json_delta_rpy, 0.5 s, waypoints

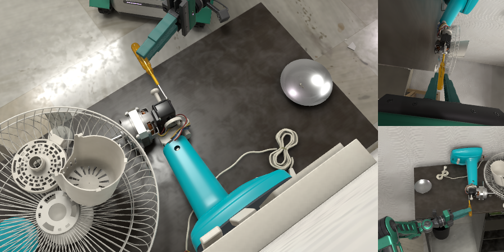R 942 183 51, 89 -46 -5, 5 -2 100, 17. Camera 1404 372 901, -34 -6 -94, -17 98 0

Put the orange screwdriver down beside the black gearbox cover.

{"arm": {"position": {"x": -10.5, "y": -2.8, "z": 3.0}, "rotation": {"roll": 6.4, "pitch": 4.7, "yaw": 0.8}, "grip": 0.00}}
